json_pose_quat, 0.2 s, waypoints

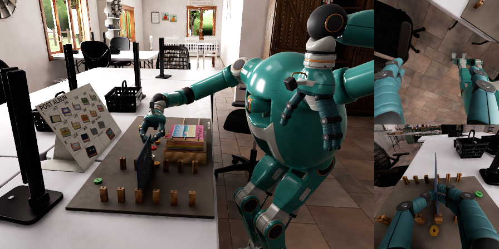R 602 -6 886, 38 85 -37, 91 -41 -1, 0, tips 0 -8 145, 12 7 146, -12 7 147. L 320 424 1053, 0 0 -100, 0 -100 0, 126, tips 0 75 145, 12 -74 147, -12 -74 147. Base. Camera 776 847 1275, -33 -88 -35, -94 35 1
{"right": {"position": [0.602, -0.006, 0.886], "rotation": [0.308, -0.696, -0.447, -0.469], "gripper": 0.000, "thumb": [0.000, -0.008, 0.145], "index": [0.012, 0.007, 0.146], "middle": [-0.012, 0.007, 0.147]}, "left": {"position": [0.320, 0.424, 1.053], "rotation": [0.000, -1.000, 0.000, 0.000], "gripper": 0.126, "thumb": [0.000, 0.075, 0.145], "index": [0.012, -0.074, 0.147], "middle": [-0.012, -0.074, 0.147]}, "base": [0.000, 0.000, 0.000]}

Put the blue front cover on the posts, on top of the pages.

{"right": {"position": [0.602, -0.006, 0.909], "rotation": [0.309, -0.696, -0.448, -0.469], "thumb": [0.000, 0.022, 0.124], "index": [0.012, -0.017, 0.132], "middle": [-0.012, -0.020, 0.131]}, "left": {"position": [0.319, 0.424, 1.053]}}
